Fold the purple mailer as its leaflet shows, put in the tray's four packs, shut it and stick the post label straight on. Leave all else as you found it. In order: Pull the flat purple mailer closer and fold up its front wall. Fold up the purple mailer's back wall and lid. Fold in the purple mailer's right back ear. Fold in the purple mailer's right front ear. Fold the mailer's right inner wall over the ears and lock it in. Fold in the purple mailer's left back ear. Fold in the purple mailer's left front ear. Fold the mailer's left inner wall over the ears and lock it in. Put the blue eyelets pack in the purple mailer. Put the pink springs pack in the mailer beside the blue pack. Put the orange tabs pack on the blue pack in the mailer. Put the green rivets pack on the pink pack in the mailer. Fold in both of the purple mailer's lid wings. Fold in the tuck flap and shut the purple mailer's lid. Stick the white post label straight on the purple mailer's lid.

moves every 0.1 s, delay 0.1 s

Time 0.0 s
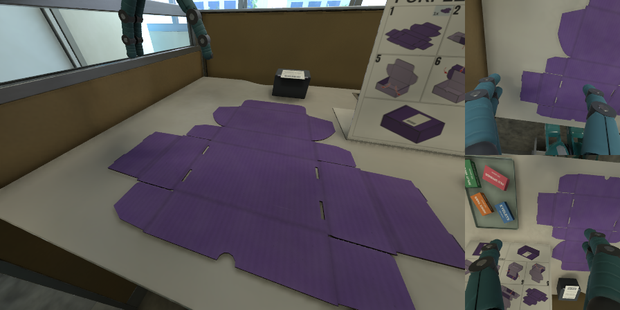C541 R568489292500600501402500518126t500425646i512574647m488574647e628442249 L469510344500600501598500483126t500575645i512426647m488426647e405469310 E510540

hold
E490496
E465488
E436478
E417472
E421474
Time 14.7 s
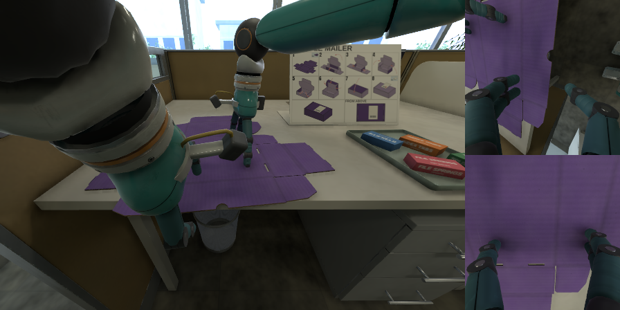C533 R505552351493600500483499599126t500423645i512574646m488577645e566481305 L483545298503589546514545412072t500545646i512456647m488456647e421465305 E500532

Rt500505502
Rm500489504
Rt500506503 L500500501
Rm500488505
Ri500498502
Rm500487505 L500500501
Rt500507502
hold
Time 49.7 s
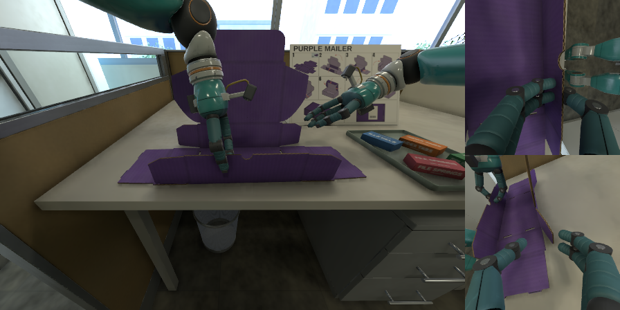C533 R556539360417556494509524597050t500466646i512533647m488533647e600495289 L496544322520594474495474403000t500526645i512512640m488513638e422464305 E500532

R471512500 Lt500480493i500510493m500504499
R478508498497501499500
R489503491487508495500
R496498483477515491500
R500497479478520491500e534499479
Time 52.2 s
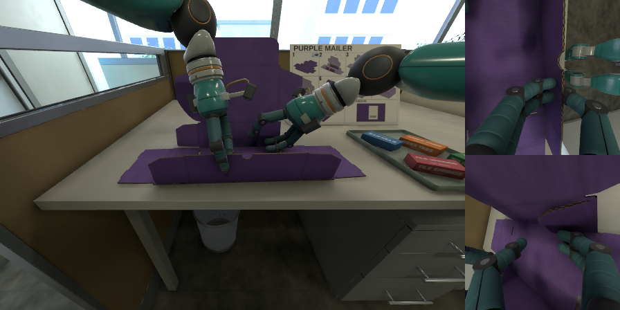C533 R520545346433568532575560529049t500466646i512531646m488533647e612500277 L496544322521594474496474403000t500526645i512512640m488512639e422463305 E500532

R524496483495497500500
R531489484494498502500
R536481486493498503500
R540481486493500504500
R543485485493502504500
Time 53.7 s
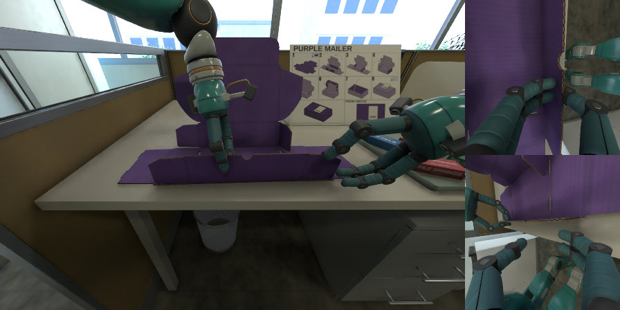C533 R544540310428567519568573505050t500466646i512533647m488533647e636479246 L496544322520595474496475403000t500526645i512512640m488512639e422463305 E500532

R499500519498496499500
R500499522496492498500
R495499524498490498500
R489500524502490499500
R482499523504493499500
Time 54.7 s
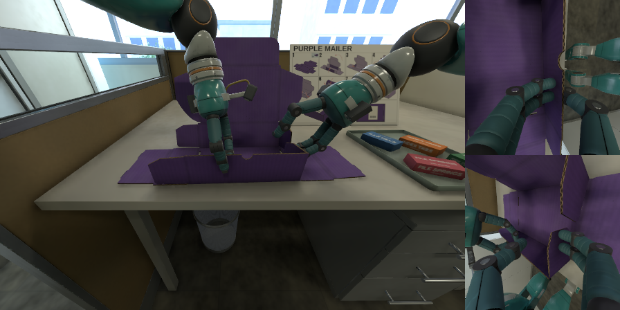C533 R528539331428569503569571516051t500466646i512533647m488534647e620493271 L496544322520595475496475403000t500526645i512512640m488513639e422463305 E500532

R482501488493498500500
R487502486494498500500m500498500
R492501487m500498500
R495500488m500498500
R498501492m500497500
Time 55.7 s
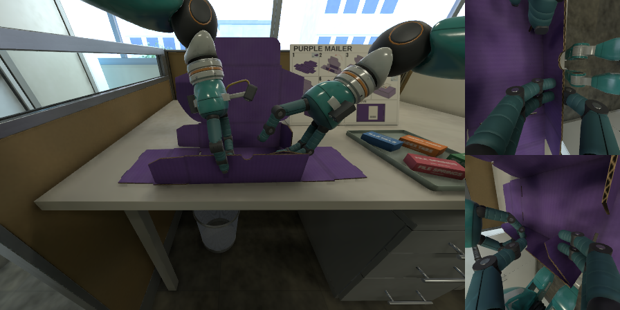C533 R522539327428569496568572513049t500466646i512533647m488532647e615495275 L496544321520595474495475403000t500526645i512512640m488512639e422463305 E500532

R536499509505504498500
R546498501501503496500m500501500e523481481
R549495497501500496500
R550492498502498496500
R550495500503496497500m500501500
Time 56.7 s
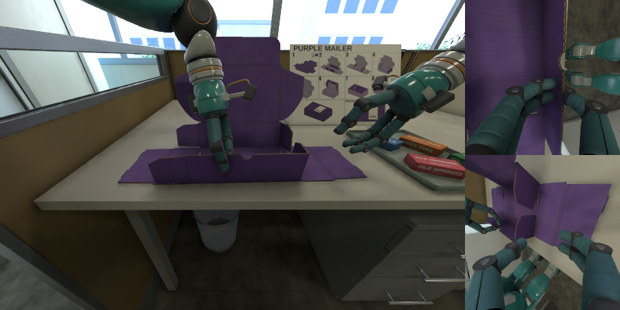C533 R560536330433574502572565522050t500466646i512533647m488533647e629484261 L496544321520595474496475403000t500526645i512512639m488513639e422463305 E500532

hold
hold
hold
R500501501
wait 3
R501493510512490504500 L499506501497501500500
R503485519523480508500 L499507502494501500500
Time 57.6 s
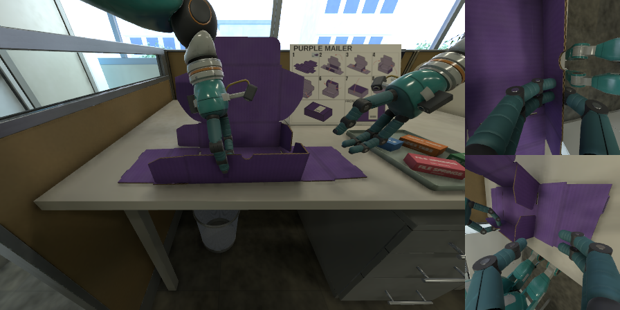C533 R560536331432573502572565525050t500466646i512533647m488533647e629484261 L496544322520594474495474403000t500526645i512512639m488513639e422463305 E500532

R505484523527477509500 L499507501495500500500t500479492i500510493m500502500
R503484524528478509500
R500487526529479509500
R497491530531480508500
R492497535531481508500
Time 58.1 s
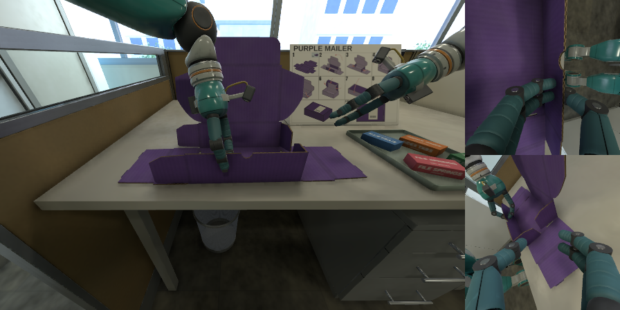C533 R561527344419558506539546580050t500466646i512533647m488533647e624492266 L496545322521593469496469405000t500526645i512512639m488512640e423466305 E500532

R486502539531482508500
R477504536529485507500
R470505529524489506500
R462505516514494503500e478507515
R459504502e490507503
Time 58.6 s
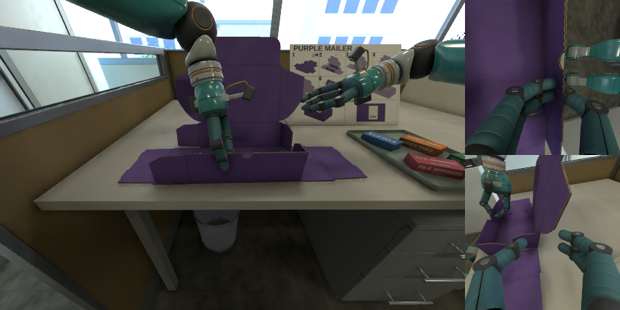C533 R549528362410543507510503599050t500466646i512533647m488533647e606500282 L496545322521593469496469405000t500526645i512512639m488512640e423466305 E500532

R470497486e506508489 Li500509494m500503498
R485491475e519506480
R495489474
R498490478
R499494487
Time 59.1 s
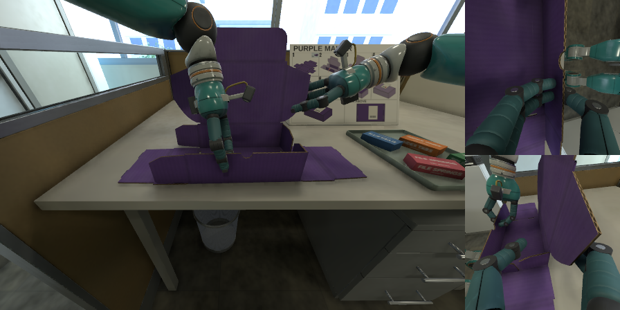C533 R538525352410543508509501600050t500466646i512533647m488533647e609504277 L496545322521593469496469405000t500526644i512512639m488512640e423466305 E500532

R501498495
R511501506
R522503514
R527502512
R529500506
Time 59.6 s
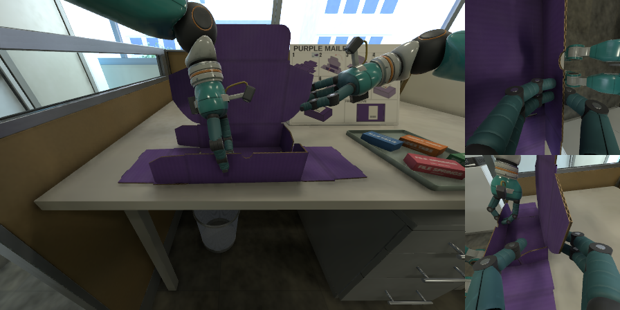C533 R544524353410543508509501600050t500466646i512533647m488533647e611503275 L496545322521593469496469405000t500526644i512512639m488512640e423466305 E500532

R530498503 Li500509495
R529498501498501499500
R525504491485507495500
R523509481472514491500
R522512476467518489500e526480480
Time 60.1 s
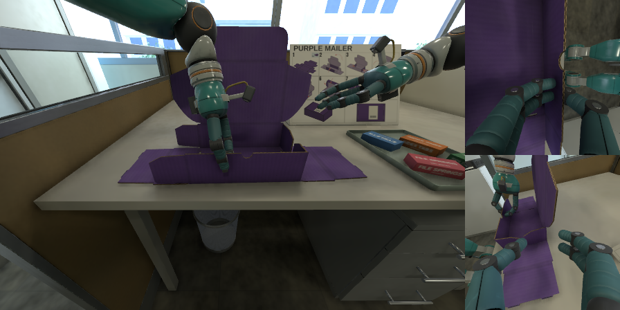C533 R559525351413549508517516597050t500466646i512533647m488533647e615499274 L496545322521593469496469405000t500526644i512512639m488512640e423466305 E500532

R521512475467520489500
R520512475468522489500
R519513476469523489500
R516516477470524488500
R513519477471524488500 L499504499
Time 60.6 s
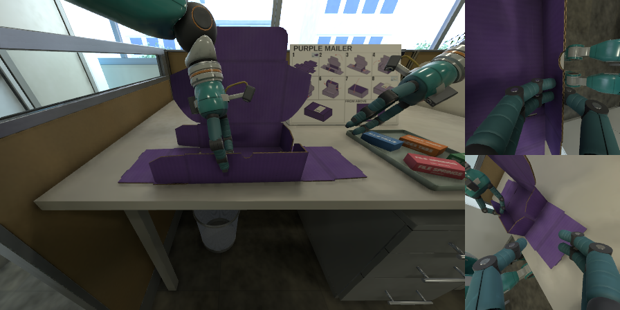C533 R570532338428570505559557558050t500466646i512533647m488533647e627488263 L496545322521593469496469405000t500526644i512512639m488512640e423466305 E500532

R509522478472525488500 L499499499501501500500
R506523480474524489500 L498492499501501499500
R502519488484515493500 L498487500500500497500m500505497
R498516496 L498487500500500496500e491492498
R496515500499501499500 L498492500500501496500
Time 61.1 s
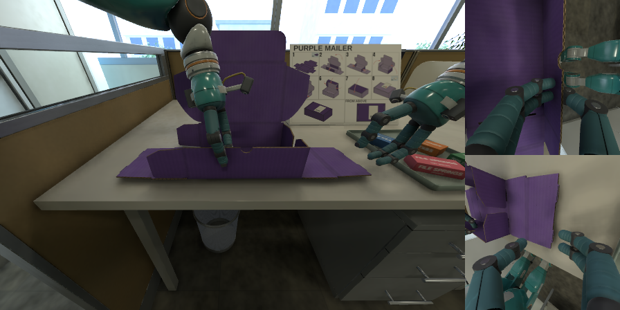C533 R574543328442582498581558507050t500466646i512533647m488533647e631482259 L495541322524592469494470405000t500525644i512511640m488511640e420464305 E500532

R495514500 L498495500
R493509500 L499498500
R491505500 L500499500
R486502499
R482501499
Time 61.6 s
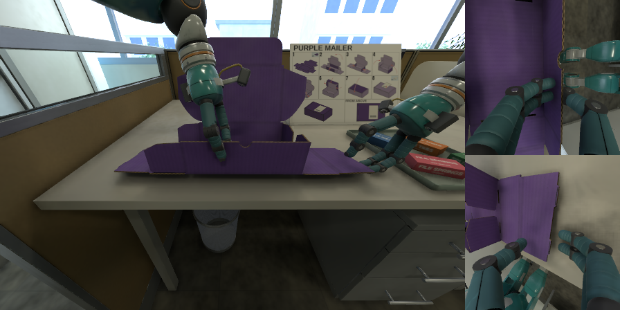C533 R570548328443582498582557506050t500466646i512533647m488533646e629485260 L495538322526592469493470405000t500525644i512511640m488511640e418462304 E500532

R481501499e497500505
R483500499 L500502500
R489498499 L501506500500500501500
R495496501 L502511499500500503500
R498492505499502501500 L502514499499499504500
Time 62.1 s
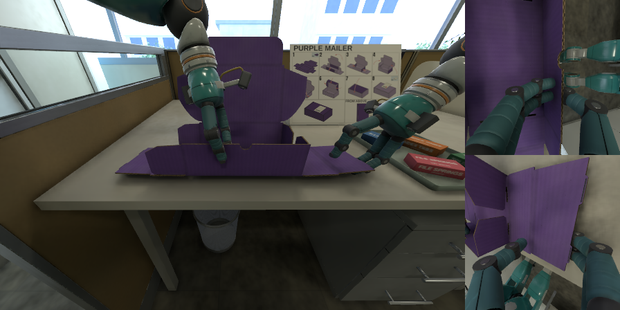C533 R562548327443582498582557506050t500466646i512534647m488533646e628486263 L495540322524592469493470405000t500525644i512511640m488511640e419463304 E500532

R497488507498503500500 L502515500499499504500
R494480506 L501512500
R492473503500500500500 L500508500500501501500
R488470502501498501500 L500507499
R486472502503496500500
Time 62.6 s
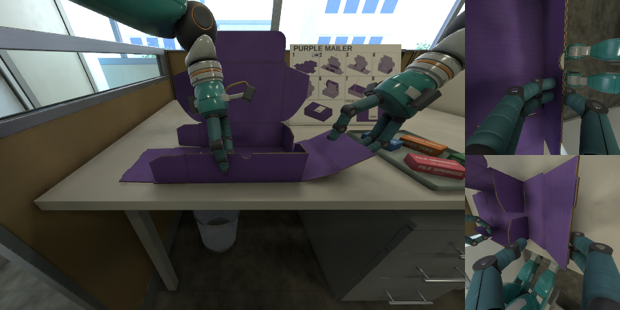C533 R559538330443582498582557504050t500466646i512534647m488534647e627483265 L496545322521593469495470405000t500526644i512512639m488512640e423465305 E500532

R482474499507490500500
R480477495511484500500
R482483493514480501500i500498499
R486489492515479501500i500497499
R487492492515479501500
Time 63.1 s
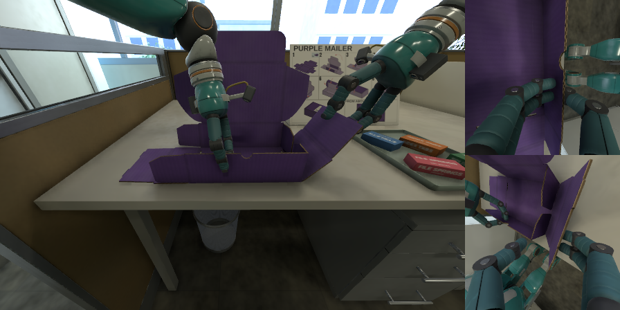C533 R550526328443582498576554535051t500466646i512535647m488533647e626480268 L496545322521593469495469405000t500526644i512512639m488512639e423466305 E500532

R487492492515478501500
R488495492518474501500i500497500
R490498492521469501500i500496500
R490500492522467501500e499503500
R490500493523468501500
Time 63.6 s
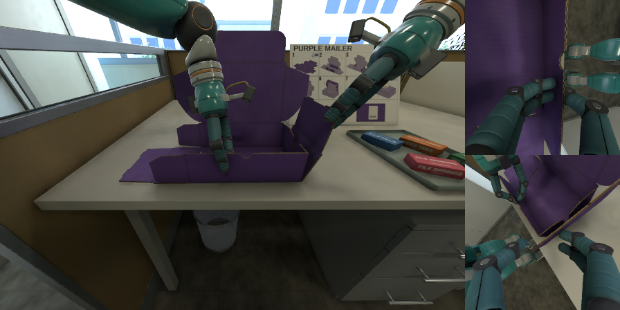C533 R543523323443582498545534583050t500466646i512533647m488533647e626481268 L496545322521593469495469405000t500526644i512512639m488512639e423466305 E500532

R492502495522470501500
R493505498520471501500
R493505499520471501500
R494505500520472501500
R494506503519472501500
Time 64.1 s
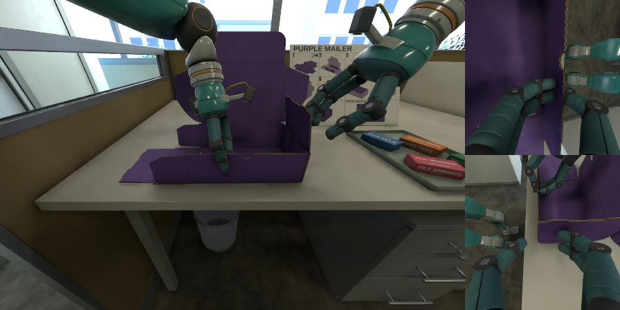C533 R539525321443582498491496600049t500466646i512531647m488533647e624485269 L496545322521593469495469405000t500526644i512512639m488512639e423466305 E500532

R495507507519472501500i500500499 Li500508495
R495508508520472501500
R495508509520472501500i500502500
R495509511520472500500
R495510513520472500500i500503501
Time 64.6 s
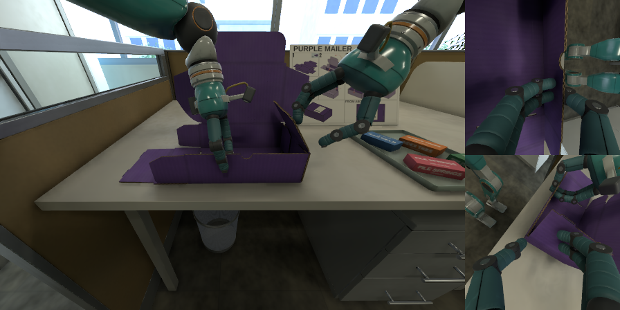C533 R537529325442582498444462573049t500466646i512530645m488533647e621490271 L496545322521593469495469405000t500526644i512512639m488512639e423466305 E500532

R495512514520472501500
R495512515520472501500i500504502
R495511514517476500500
R495511514515479500500i500501501
R496512513513481500500i500499500m500502501
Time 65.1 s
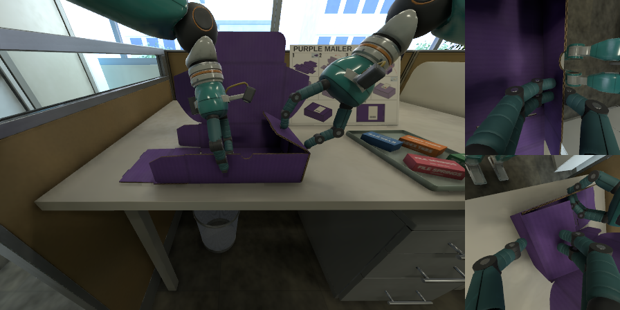C533 R534534332442582498420444521050t500466646i512534647m488531646e615495276 L496545322520593469495469405000t500526644i512512639m488512639e423466305 E500532

R496512513512483498500m500503501
R494510512507489487500
R493508510503496478500
R495505507501500483500
Rm500499500
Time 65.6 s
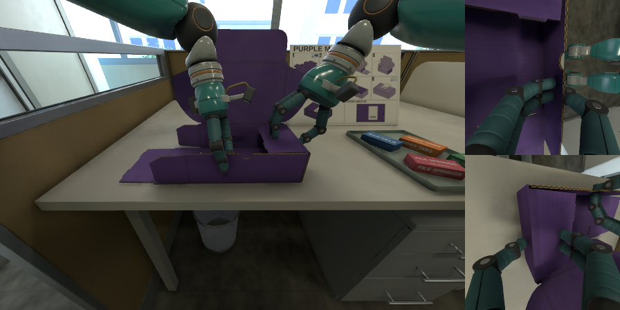C533 R532539338460592498409460496051t500466646i512534647m488534647e607494284 L496545322521593469495469405000t500526644i512512639m488512639e423466305 E500532

hold
Ri500498500
R500502501500500497500i500497499m500498500
R498506503501500483500
R495510506501501471500m500497500
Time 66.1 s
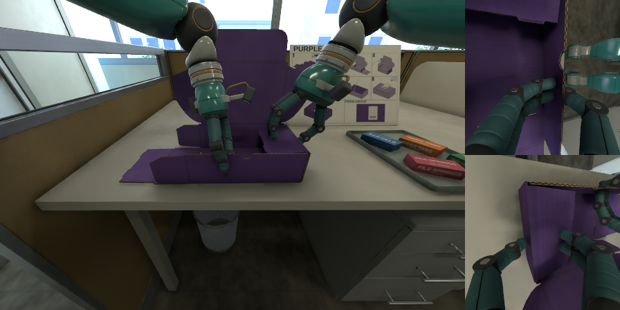C533 R532540338467594498406467496051t500466646i512534647m488534647e605493286 L496545322520593469495469405000t500526644i512512639m488512639e423466305 E500532

R496507506501501478500
Ri500498500
R502501500500500498500m500498499
Rm500499499 Li500507496m500505498
Ri500499500
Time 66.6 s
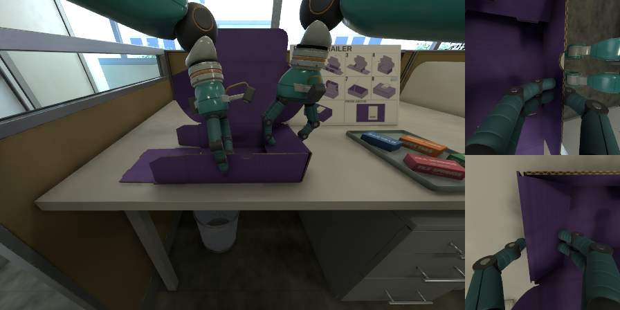C533 R531542340492600500400492496049t500466646i512532646m488532647e594489294 L496545322520593469495469405000t500526644i512512639m488512639e423466305 E500532

Rt500505500i500500501
R501503501502501499500
R502506502504502498500t500506500m500501501
R501508503507502496500t500505498i500496499m500497500
R501509503511501494500i500494499m500496500
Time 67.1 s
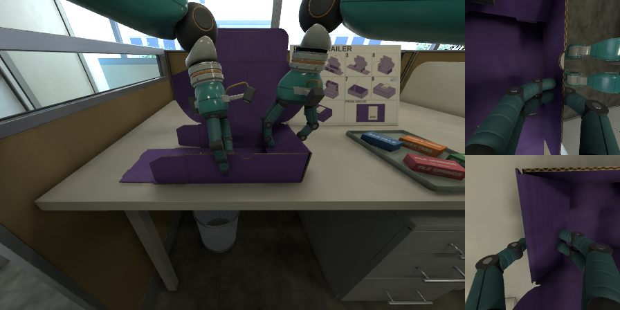C533 R531543340494600504400494498045t500471646i512533647m488532646e595490294 L496545322520593469495469405000t500526644i512512639m488512640e423466305 E500532

R501509502514500493500t500504499i500492499m500494500e503500499
R502508502515500492500
R503508501517500492500t500504500m500497500
R503508500518499493500t500504500i500496500m500497500
R504507500518498495500t500504500i500496500
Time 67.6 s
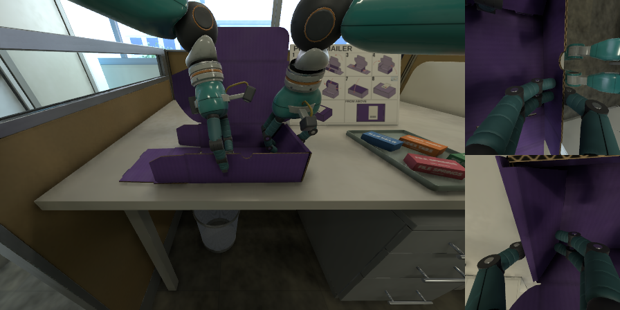C533 R533547341507594532400508498034t500476645i512527646m488526646e596490293 L496545322520593469495469405000t500526644i512512639m488512640e423466305 E500532

R504505501518498497500t500504500i500496500m500497500
R504504501517499499500i500495499m500497499
R502503501510499500500t500503499m500497499
Rt500503499i500495499m500497499
R501501501t500503499i500495500m500497500
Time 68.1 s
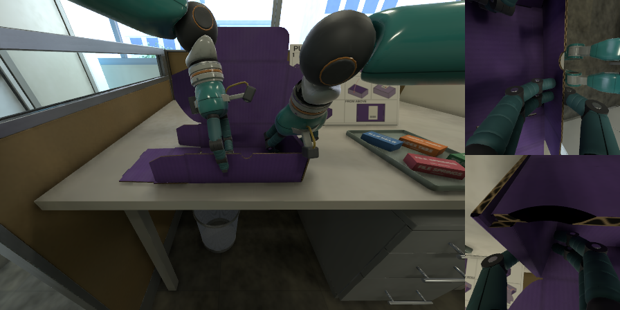C533 R534548342509583555401512498026t500481644i512525646m488522646e600494289 L496545322520593469495469405000t500526644i512512639m488512640e423466305 E500532

Rt500503500i500494500m500497500
R500500501t500504499i500493499m500497499 L500500501500500500500
Rt500505499i500492499m500496499
R500501501t500506498i500491498m500495499 Lm500507496
Rt500507498i500491498
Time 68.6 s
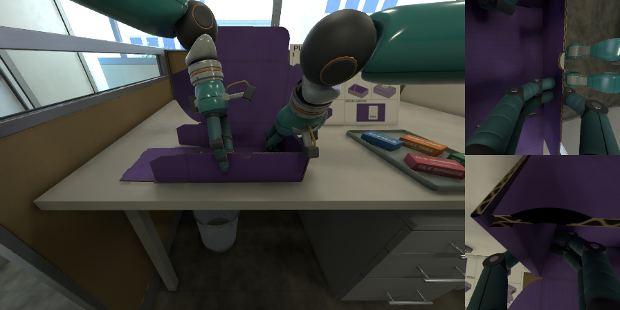C533 R534548342509583555401512498021t500483644i512524646m488518645e600494289 L496544322520593469495469405000t500525644i512511640m488511640e423465305 E500532

Rt500508497i500490498m500495499
R500501500501500500500t500509497i500489498 L500503499
R502502499504499500500t500510496i500488497m500494498 L500506498
R503502499507499500500t500511496i500488497 L499509497
R503502499508499501500t500512495i500487496m500493498
R504502499508499501500
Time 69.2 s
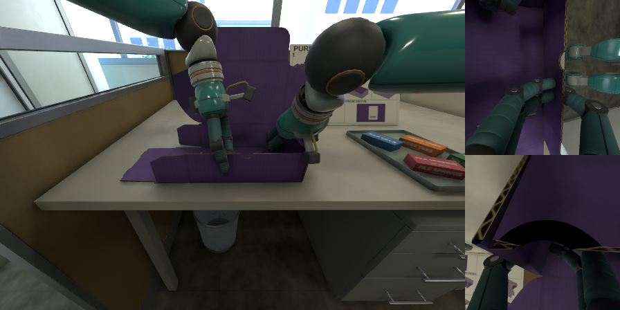C533 R534548342507579561401511497020t500483644i512523646m488517645e601495288 L496545322521593470495470405000t500526644i512512639m488512640e423466305 E500532

R504502500507500501500t500513495i500485496m500492498
R503502500505500500500
Rt500514494i500484496m500491497
Rt500515493i500483495m500489496
hold
